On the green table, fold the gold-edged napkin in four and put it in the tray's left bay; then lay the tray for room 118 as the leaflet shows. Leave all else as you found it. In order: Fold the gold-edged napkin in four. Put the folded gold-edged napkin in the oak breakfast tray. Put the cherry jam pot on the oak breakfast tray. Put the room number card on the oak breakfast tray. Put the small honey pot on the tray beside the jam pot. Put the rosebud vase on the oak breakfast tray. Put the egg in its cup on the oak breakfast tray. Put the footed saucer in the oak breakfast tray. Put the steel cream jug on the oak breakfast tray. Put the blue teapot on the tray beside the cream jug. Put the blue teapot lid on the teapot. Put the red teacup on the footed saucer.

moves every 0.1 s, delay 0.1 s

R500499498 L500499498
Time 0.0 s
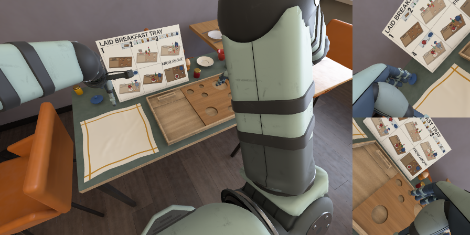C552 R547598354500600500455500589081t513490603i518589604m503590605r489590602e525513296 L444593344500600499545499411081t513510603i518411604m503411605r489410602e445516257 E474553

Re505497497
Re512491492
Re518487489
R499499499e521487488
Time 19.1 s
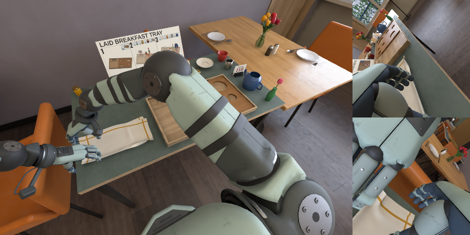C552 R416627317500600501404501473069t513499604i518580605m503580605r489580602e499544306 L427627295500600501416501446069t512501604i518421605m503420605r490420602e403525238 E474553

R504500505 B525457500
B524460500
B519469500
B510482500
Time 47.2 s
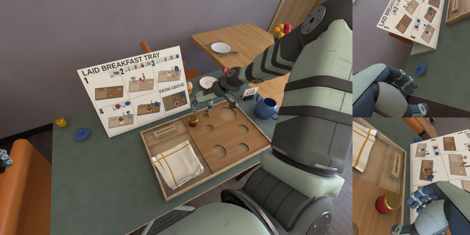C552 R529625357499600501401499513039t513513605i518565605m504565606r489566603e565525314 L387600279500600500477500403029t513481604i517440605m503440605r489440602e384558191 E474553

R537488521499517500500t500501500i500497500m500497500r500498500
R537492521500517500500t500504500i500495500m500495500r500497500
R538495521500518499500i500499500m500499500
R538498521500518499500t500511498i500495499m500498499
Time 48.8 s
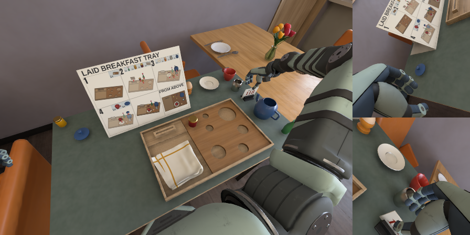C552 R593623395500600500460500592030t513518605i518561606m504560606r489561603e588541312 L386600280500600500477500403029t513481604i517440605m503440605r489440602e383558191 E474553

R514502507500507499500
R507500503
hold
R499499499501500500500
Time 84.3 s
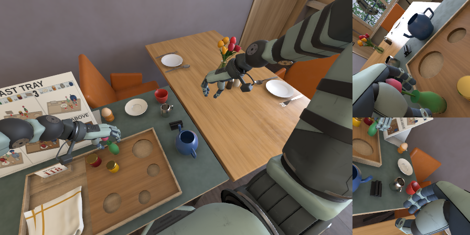C552 R532600353500600500408500539020t513523605i518556606m503555605r490556602e562508292 L440627314505600501416505446046t513490604i518432606m503431605r489431602e394544246 E474553

R464507501501500501500t500491500i500509500m500509500r500509500e473503512 L500473499e500490492
R454508502t500489500i500510500m500511500r500511500 L500470498
R450509502501500501500t500489500i500511500m500511500r500511500 L498467497500499500500
R450509502501500502500t500489500i500511500m500511500r500511500 L494467494500497500500
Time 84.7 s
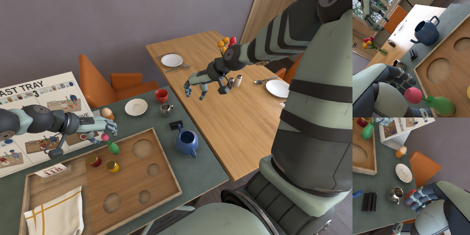C552 R515604354499600500408499538041t513513605i518566606m503566605r490567602e551509296 L440615314505600501416505446046t513490604i518432606m503431605r489431602e394540242 E474553

R450509503t500489500i500511500m500511500r500511500 L483469487500493500500
R450509503501499501500 L472473480500489500500
R449509502502499501500e475512511 L464478475500486501500
R449509502502500502500 L460484473499484501500
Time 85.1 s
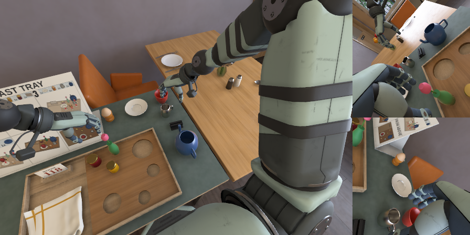C553 R493608355497600501407497537065t513501605i518578606m503578605r490579602e539512300 L430603308505600502424505436046t513490604i518432606m503431605r489431602e393534230 E474553

R450509503 L460489473499483501500
R451509503501500502500 L460493473499483501500e490512460
R451509503 L460495472499483501500
R451509504501500502500 L460496473499483501500
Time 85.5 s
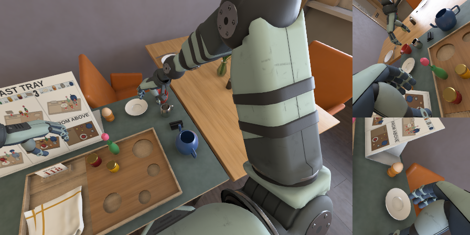C552 R470613356494600502407494537066t513500605i518579606m503579605r490580602e527518304 L413599296503600502443503418046t513490604i518432606m504431605r489431602e389537210 E474553

R450510503502499502500 L461497473499484501500e494520469
R451509503 L462499474499484501500e492529474
R454509503501500501500 L466503477499485502500e492532480
R456509503501500502500 L471505480499488502500e494529486
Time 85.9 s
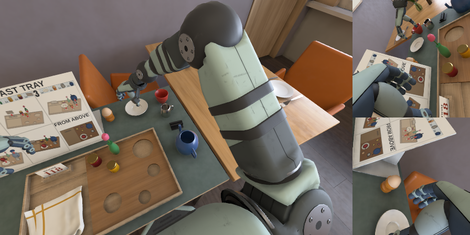C552 R448617357492600503407492536066t513500605i518579606m503579605r490580602e515527307 L396598285502600502465502406046t513490604i518432606m504431605r489431602e386548196 E474553

R459508503 L479504485499491501500e497519491
R462507503501500502500 L486502490499494501500e498513495
R465506502 L494500495500497501500
R467506502
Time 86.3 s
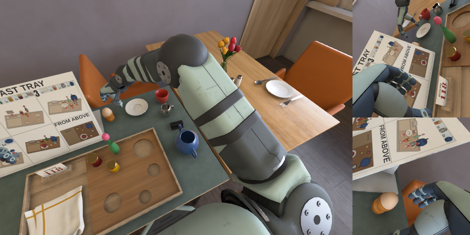C552 R430621358490599504407490536066t513500605i518579606m503579605r490580602e506538308 L387600279501600501476501403046t513490604i518432606m504431605r489431602e384558190 E474553

R474505501501499501500 L501499499
R483503501
R493500500501500501500
R499499499
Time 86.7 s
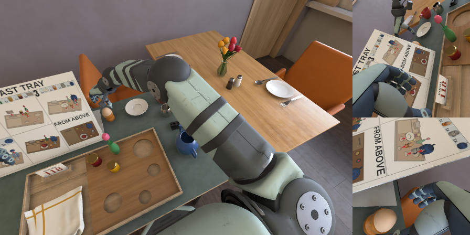C552 R419623358489599504407489535066t513500605i518579606m503579605r490580602e500548309 L387600279501600501477501403046t513490604i518432606m504431605r489431602e384559190 E474553

hold
hold
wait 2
R503500500 L502499500
hold
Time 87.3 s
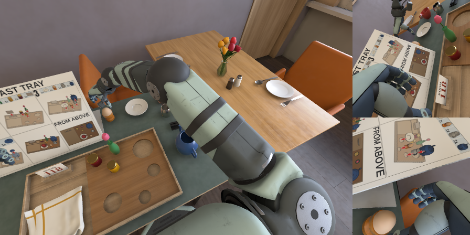C552 R419623358489599504407488535066t513500605i518579606m503579605r490580602e499549309 L387600279500600501477501403046t513490604i518432606m504431605r489431602e384559190 E474553

hold
hold
R500507498m500498500r500499500 L502499499
R498515496t500503500i500497500m500496500r500496500
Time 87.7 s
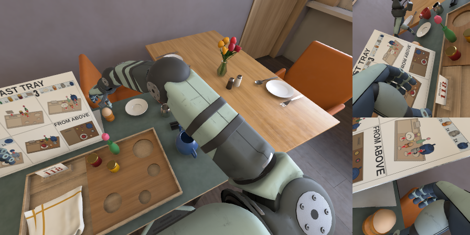C552 R419624359489599504407488535066t513500605i518579606m503579605r490580602e500549309 L387600279500600501477501403046t513490604i518432606m504431605r489431602e384558190 E474553

R498521497
R500523499t500503500
R501523500i500501500
R502521500t500507500i500497500m500497500r500495500
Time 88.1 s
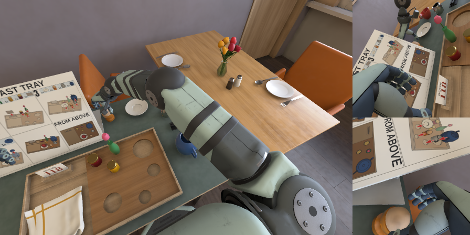C552 R418633358489599504407488535060t513503605i518576606m503575605r490576602e498555310 L387600279500600501477501403046t513490604i518432606m504431605r489431602e384558190 E474553

R502517499t500501500i500499500r500497500
R502512499t500503500i500498500m500495500r500495500
R501505499t500503500i500498500m500495500r500495500
Rt500503500m500495500r500495500
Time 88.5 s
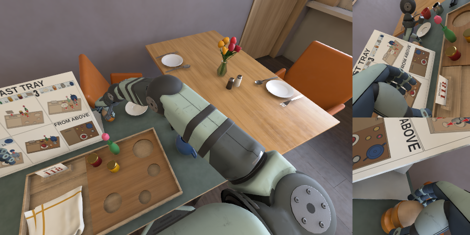C552 R418640358489599504407488535054t513506605i518575606m503571605r490571602e497560311 L387600279500600501477501403046t513490604i518432606m504431605r489431602e384558190 E474553

Ri500498500m500495500r500495500
Rt500503500i500498500m500495500r500495500
Ri500497500m500495500r500495500
Rt500503500m500497500r500495500
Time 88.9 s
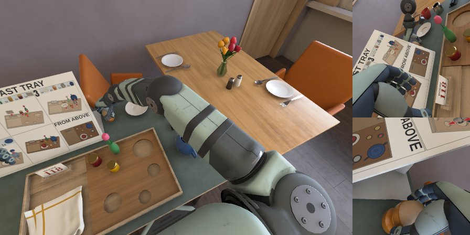C552 R418640358489599504407488535047t513509605i518572606m503566606r490566602e497561311 L387600279500600501477501403046t513490604i518432606m504431605r489431602e384558190 E474553

Rt500499500i500497500m500500499r500495500
Ri500497499r500495500
Ri500496500r500495500
Ri500495499r500495500
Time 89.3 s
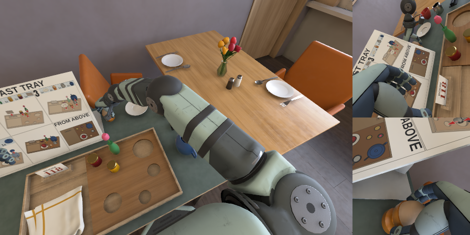C552 R418640358489599504407488535045t513509605i518568605m503565605r490559602e497561311 L387600279500600501477501403046t513490604i518432606m504431605r489431602e384558190 E474553

Ri500495500r500494500
Ri500495500r500500499
Ri500496500
Ri500495500
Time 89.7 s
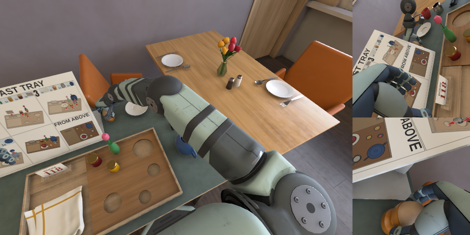C552 R418640358489599504407488535043t513508605i518563605m503565605r489555603e497561311 L387600279500600501477501403046t513490604i518432606m504431605r489431602e384558190 E474553

Rt500507499i500497499m500499500r500503500
R502498499t501515498i500494499m500497500r500501500
R505490497500499500500t501522496i499490497m500495499
R509479494500497500500t501519497i499488497m500495499r500498500e508480503
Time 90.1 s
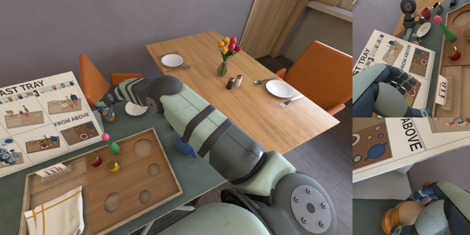C552 R418640357489599504407488535040t513511604i518562605m503564605r490558602e497560311 L387600279500600501477501403046t513490604i518432606m504431605r489431602e384558190 E474553

R521476485500493500500t501521497i499485497m500492499
R534477475500488501500
R540479470500486501500t501521496r500498500
R542482468499485500500
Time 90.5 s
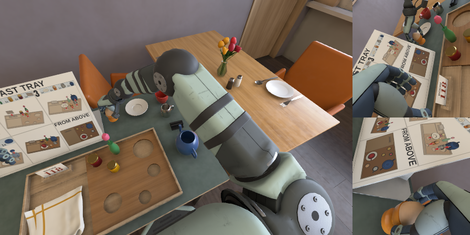C552 R429630350488599503403487523039t513511605i517561605m503563605r489557602e503546311 L387600279501600501477501403046t513490604i518432606m504431605r489431602e384559190 E474553

R543487468499485499500
R543491468499484500500
R544495468499484500500r500498499
R544498468499484500500
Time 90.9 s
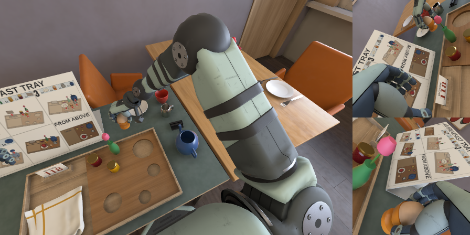C552 R447625337487599500401487501039t513511605i517561605m503563605r489557602e513531309 L387600279501600501477501403046t513490604i518432606m504431605r489431602e384559190 E474553

R542499465499484499500
R537500461500483499500
R528500455500483500500
R520500450499484500500
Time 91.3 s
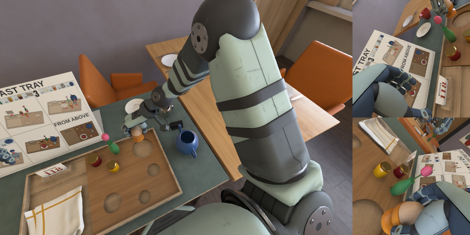C552 R463625321488599498403488477039t513511605i517561605m503563605r489556602e519524307 L387600279500600501477501403046t513490604i518432606m504431605r489431602e384559190 E474553

R514500449499485500500
R511501449500485500500
R510503453500486500500
R510505457499487499500
